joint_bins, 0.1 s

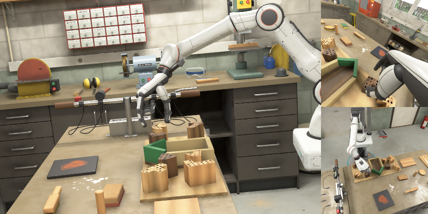R joints 9 29 83 27 60 -70, 734 42 139, -12 23 -96, 89 45 0, 47, tips 22 19 176, 21 113 178, 9 62 105, -14 57 94, -30 56 85. Torso joints 509. Base. Camera 432 1725 584, 16 -96 -22, -99 -14 -9

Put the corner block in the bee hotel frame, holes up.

128 128 130 129 127 128 89 128 128 128 128 128 128 128 128 128 128 128 128 128 128 128 128 128 128 128
